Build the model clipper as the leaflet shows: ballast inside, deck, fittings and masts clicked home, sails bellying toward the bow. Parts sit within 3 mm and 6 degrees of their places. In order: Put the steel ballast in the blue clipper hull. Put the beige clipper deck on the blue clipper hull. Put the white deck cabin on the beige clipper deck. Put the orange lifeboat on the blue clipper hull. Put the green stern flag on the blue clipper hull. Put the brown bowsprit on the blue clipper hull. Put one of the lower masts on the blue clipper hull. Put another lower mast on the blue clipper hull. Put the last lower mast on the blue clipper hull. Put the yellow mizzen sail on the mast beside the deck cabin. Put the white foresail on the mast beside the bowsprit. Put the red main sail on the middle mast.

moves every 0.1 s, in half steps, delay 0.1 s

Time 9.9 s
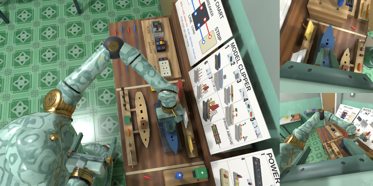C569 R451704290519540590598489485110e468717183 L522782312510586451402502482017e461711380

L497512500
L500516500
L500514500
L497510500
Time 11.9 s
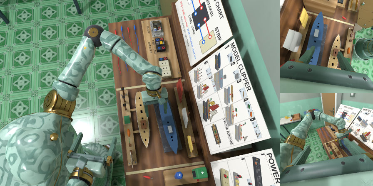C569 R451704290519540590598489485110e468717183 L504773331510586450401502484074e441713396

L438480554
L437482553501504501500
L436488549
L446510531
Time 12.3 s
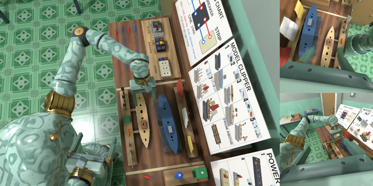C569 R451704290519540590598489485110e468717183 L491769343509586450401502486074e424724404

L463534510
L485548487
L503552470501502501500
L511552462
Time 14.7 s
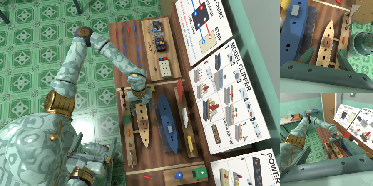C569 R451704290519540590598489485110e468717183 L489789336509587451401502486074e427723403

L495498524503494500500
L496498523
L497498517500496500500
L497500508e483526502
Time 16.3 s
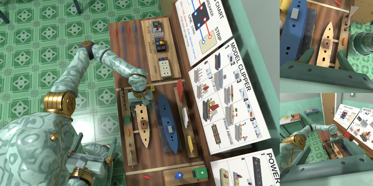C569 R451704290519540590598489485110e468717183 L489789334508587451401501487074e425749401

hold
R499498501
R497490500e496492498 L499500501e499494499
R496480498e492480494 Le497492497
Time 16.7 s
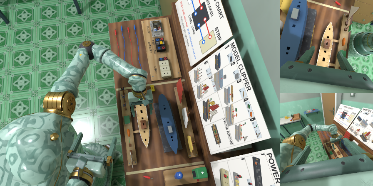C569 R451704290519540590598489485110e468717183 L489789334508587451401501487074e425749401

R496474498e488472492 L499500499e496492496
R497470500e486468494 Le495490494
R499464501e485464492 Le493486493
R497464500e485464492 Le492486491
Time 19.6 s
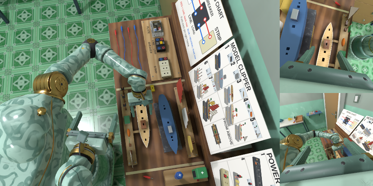C569 R453689306515540590599489489110e468701196 L489788334508587451401502487074e428750405

L497498459500504500500 B503515508
L496498457 B503515508
L497500456500504500500e522522474 B503516509
L499498455e522522471 B503516509
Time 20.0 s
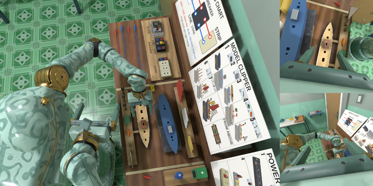C569 R454689314512540591599489492110e472701204 L489788334508587451401501487074e431754408

L497500456500504500500e524518473 B503516509
L498498453 B503517509
L496498452500504500500 B503517509
L498498453 B503517509
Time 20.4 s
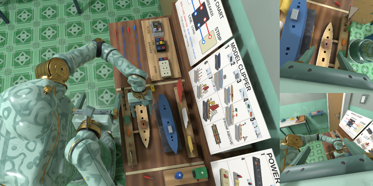C569 R455689323510540591599489494110e476701213 L489788334508587451401501487074e435758411

L498498453500504500500 B504517510
L496498452 B504517510
L498500453500504500500 B503517509
L498498453499504499500 B503517509
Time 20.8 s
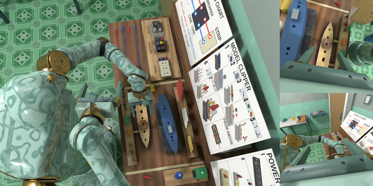C569 R456689332507540591599489497110e479701224 L489789334508587451401501487074e439760413

L496498455499504499500 B503516509
L497498456500504500500 B503516509
L498498453500504500500 B503516509
L497498456e520514465 B503516509
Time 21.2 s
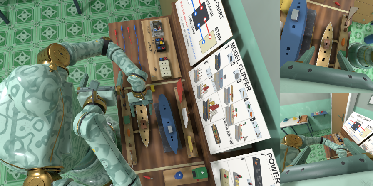C569 R456689341505540591599489500110e483701233 L489788334508587451401501487074e442762416

L497498459500502500500 B503515508
L496498460500504500500 B503514508
L496498460 B503514508
L497498462499502499500 B503514507
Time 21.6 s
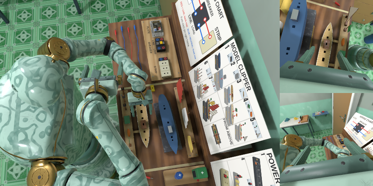C569 R456689350502540592599489503110e485701242 L489788334508587451401501487074e445764417

L497498465499504499500 B503513507
L498500466 B502512507
L500500467500502500500 B502511506
L497498470500502500500 B502511506
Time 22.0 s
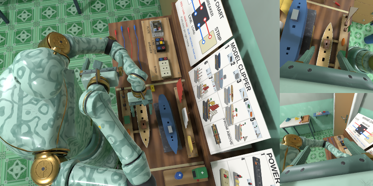C569 R456689357500540592599489505110e488701250 L489789334508587451401502487074e447765418

L497498473 B502510506
L498498477500502500500 B502509505
L498498477 B502508504
L498500480500502500500 B501507503
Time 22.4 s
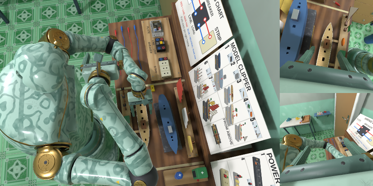C569 R456689362499540592599489506110e489701257 L489788334508587451401502487074e449765419

L499500484 B501506503
L499498484 B501505503
L500498489 B501504503
L499498490 B501503502
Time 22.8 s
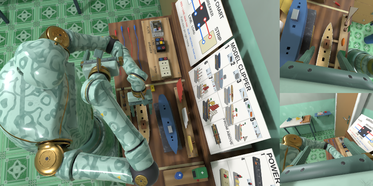C569 R455689365498540591599489507110e490701260 L489788334508587451401501487074e450765420

L497498494500502500500e499506493
B500501500
hold
hold
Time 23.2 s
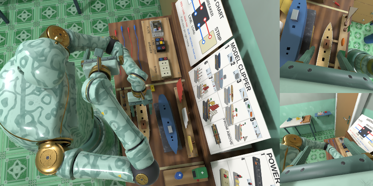C569 R455689366498540592599489507110e491701262 L489788334508587451401501487074e450766419

L500500500
hold
hold
hold
L500520497e497502503
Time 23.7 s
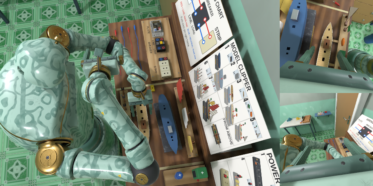C569 R455689366498540592599489507110e490701262 L489788334508587451401501487074e450766419

L500542494e496502504
L497548494501498501500e495500507
L499544496e497500506
L500540497e493506501
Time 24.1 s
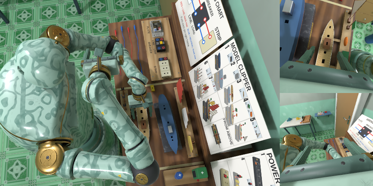C569 R455689366498540592599489507110e490701262 L489797333507587452401501486074e449766420

L499536499
L497532497
L499528499
L500516500
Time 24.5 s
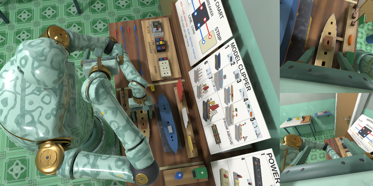C569 R455689366498540591599489507110e490701262 L489805333507587452401501486074e447768420

hold
hold
hold
L499498499500500500460
L499498499500500500460
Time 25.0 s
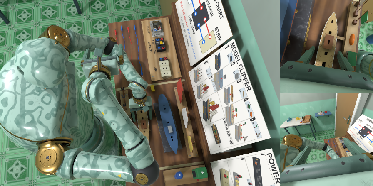C569 R455689366498540592599489507110e490701262 L489806333508587452401501486074e446769420

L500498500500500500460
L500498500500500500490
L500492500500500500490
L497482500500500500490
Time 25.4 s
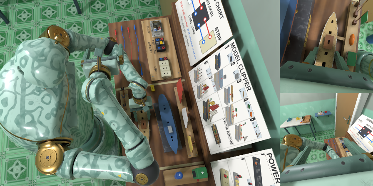C569 R455689366498540592599489507110e490701262 L489806333507587452401501486055e446769419

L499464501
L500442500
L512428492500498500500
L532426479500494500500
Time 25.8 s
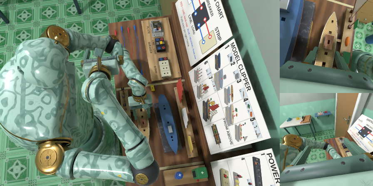C569 R455689366498540592599489507110e490701262 L489796333508587452401501486056e449766420

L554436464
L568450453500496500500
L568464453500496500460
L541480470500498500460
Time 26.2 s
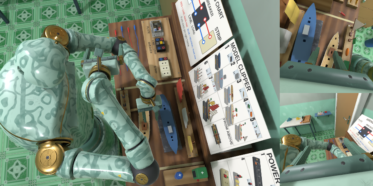C569 R455689366498540592599489507110e490701262 L501784324509587452402501482040e460757412

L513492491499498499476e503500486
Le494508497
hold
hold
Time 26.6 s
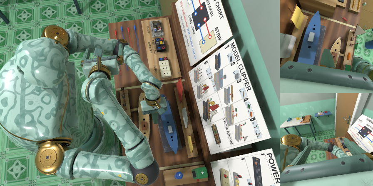C569 R455689366498540591599489507110e490701262 L505782322510587452402501481000e463755407

L479484503500504500540
L459476511500508500540
L448498529500512500540
L446530539500514500540
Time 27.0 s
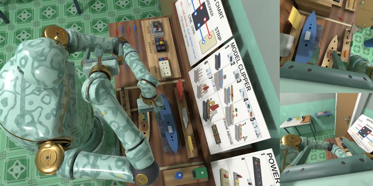C569 R455689366498540592599489507110e490701261 L499779324508587451401501485054e462755409

L458556537500514500500
L472570526501512501500
L484566512501510501500
L491552505500506500500e479524501
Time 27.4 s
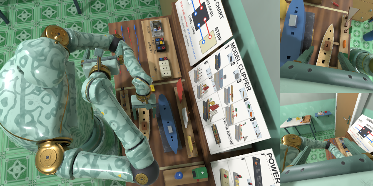C569 R455689366498540592599489507110e490701261 L492792331503587451400501495080e455760418

L497528503e486516497
hold
hold
hold
L500520500
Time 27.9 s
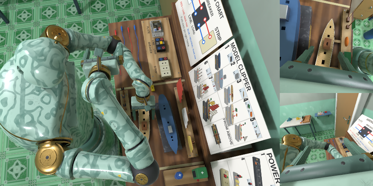C569 R455689366498540592599489507110e490701261 L491797331502587451400501496080e452763418

L500540500
L499542499
L499532499
L497518500
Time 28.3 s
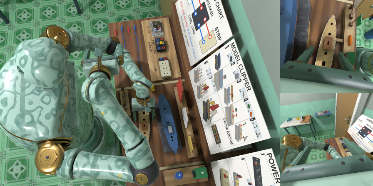C569 R455689366498540591599489507110e490701261 L491804331502587451400501496080e450766417

hold
hold
hold
L500500500500502500460
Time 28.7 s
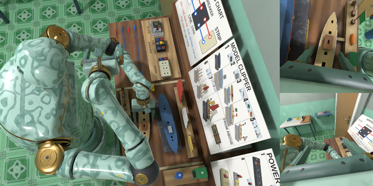C569 R455689366498540592599489507110e490701261 L491806331502587451400501496080e449767417

L500500500500502500460
L500498500500500500460
L500498500500500500490
L500484500500500500490
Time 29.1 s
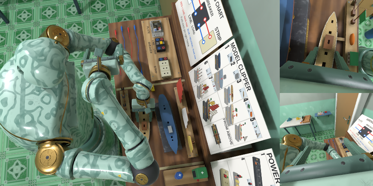C569 R455689366498540592599489507110e490701261 L491806331502587451400501497055e450767417

L500460500500500500490
L500436500501498499500
L499420501e525472504
L509418495500492500500
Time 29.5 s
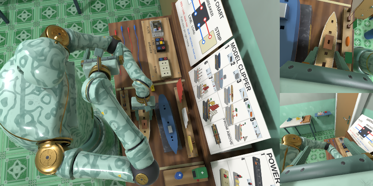C569 R455689366498540592599489507110e490701261 L491796331503587452400501496055e452763418

L528424483499486501500
L547446468500484500500
L561470460500486500500
L562486459500488500500
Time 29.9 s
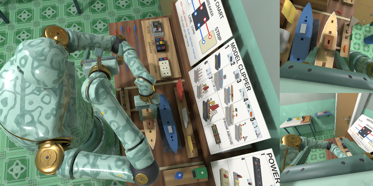C569 R455689366498540592599489507110e490701262 L498782326507587452401501487055e459757414

L554494464500492497500
L535498476500494497500
hold
L501500499
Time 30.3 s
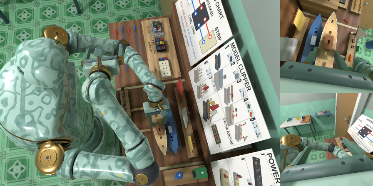C569 R455689366498540592599489507110e490701262 L508781320510588453402501481055e464753404

hold
L500500500
L510500502
L527502505
L537504507
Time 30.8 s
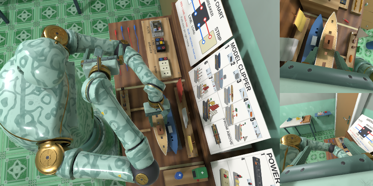C569 R455689366498540592599489507110e490701261 L509781320510587453402501481055e465753404

L541506509
L539506507
L535508506
L524510505
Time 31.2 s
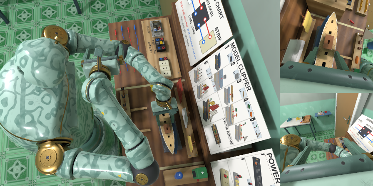C569 R455689366498540591599489507110e490701261 L518783321510587452402501481055e466751402

L511508503
L501504501
L497504500
L497506500
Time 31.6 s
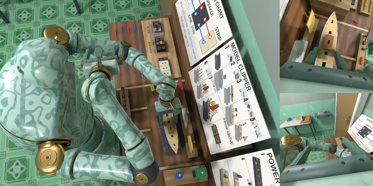C569 R455689366498540592599489507110e490701262 L521785322510587452402501481055e467750400

L500506500
hold
L500500500
hold
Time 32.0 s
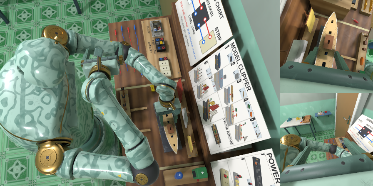C569 R455689366498540592599489507110e490701261 L521786322510587453402501481055e466751400

hold
L500508500499500499500
L500516500
L500522500500500500500
L500528500
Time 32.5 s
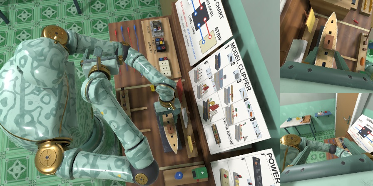C569 R455689366498540592599489507110e490701261 L521786322511587452402501481055e466751400

L500530500
L500526500
L500520500
L500510500
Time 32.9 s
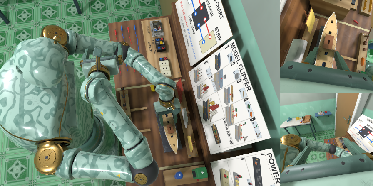C569 R455689366498540591599488507110e490701261 L521787322511586451402502481055e466752401

L500502500
L500498500
L500496500
hold
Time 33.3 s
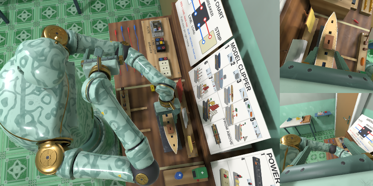C569 R455689366498540592599489507110e490701261 L521787322511587452402501481055e466752401

hold
L500496500500500500515
L500498500
L500502500501500501500
L499498501
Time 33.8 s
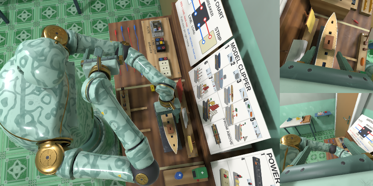C569 R455689366498540592599489507110e490701262 L521786322511587451402502481070e466751401

L494472508
L485448514503500500500
L463448513511502500500
L437466509520504504500
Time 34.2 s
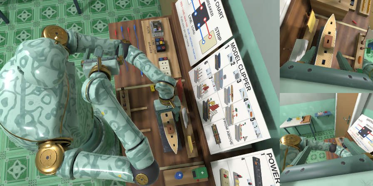C569 R455689366498540592599489507110e490701261 L520781324511587452402501481070e467749403

L419492507521504505500e502490511
L408514504518504505500e494506514
L405530503515502505500e495502521
L404534505514502503500e495502521
